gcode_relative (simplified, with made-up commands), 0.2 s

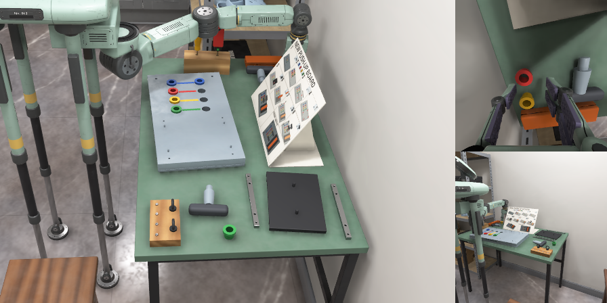R 888 233 73, 1 12 -99, -98 17 1, 54. Base. Camera 376 -1622 1197, 11 76 -64, 99 -10 6

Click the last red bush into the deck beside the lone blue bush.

G91 G1 X10.1 Y-7.2 Z-4.3 A0.0 B-0.1 C-0.3 S54.4
